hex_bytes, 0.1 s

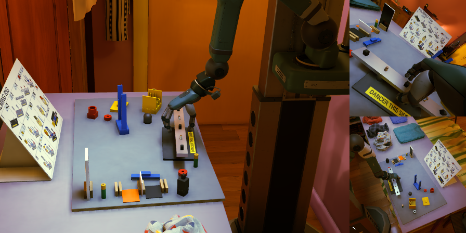R 45 810 1477, 0 100 -9, -100 0 -3, 50, tips 15 14 124, 21 79 126, 5 79 125. Base. Camera 885, 2 46 89, 100 -4 0

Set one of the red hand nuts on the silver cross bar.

8058017CA8008008007BE800800800800800800800800800800800800
